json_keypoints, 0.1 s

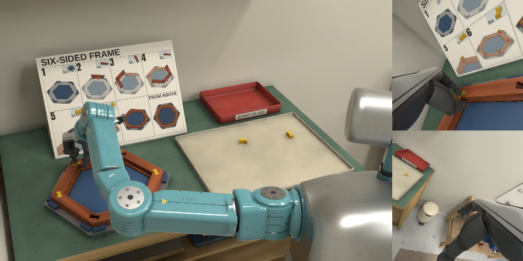R 371 -333 300, 0 0 -100, 100 0 0, 96, tips 15 -12 123, 21 106 124, 4 106 125. L 451 717 51, 0 0 -100, -59 -81 0, 9, tips 15 -30 125, 15 -64 125, 7 -44 74. Base. Camera -648 448 891, 83 -4 -56, -3 -100 3
{"right": {"points": [370.9, -332.9, 419.8, 312.9, -333.0, 299.8, 428.9, -332.9, 299.8], "thumb": [15.0, -12.0, 123.1], "index": [21.2, 105.6, 124.3], "middle": [4.0, 106.3, 125.3]}, "left": {"points": [450.5, 717.1, 171.0, 442.1, 705.6, 51.0, 459.0, 729.0, 51.0], "thumb": [15.4, -30.0, 124.8], "index": [15.4, -64.2, 125.5], "middle": [6.7, -43.5, 73.9]}, "base": [0.0, 0.0, 0.000]}

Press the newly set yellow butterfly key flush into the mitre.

{"left": {"points": [450.5, 717.1, 165.0, 442.2, 705.8, 45.0, 458.8, 728.8, 45.0], "thumb": [15.6, -30.0, 124.8], "index": [15.2, -64.1, 125.5], "middle": [6.7, -43.6, 74.0]}, "base": [-0.2, 0.1, 0.000]}
